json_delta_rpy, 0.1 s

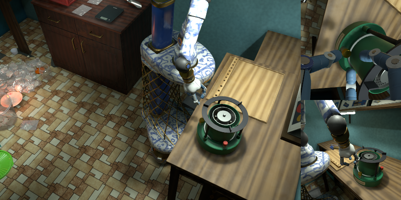R 346 -176 207, 30 26 -92, 90 23 36, 33, tips 0 -26 146, 21 12 145, -21 12 145. Base. Camera 945 -970 1340, -51 40 -76, 62 78 0

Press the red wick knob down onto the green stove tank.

{"arm": {"position": {"x": 3.5, "y": -9.2, "z": -19.7}, "rotation": {"roll": -0.5, "pitch": -3.8, "yaw": 5.3}, "grip": 0.27}}
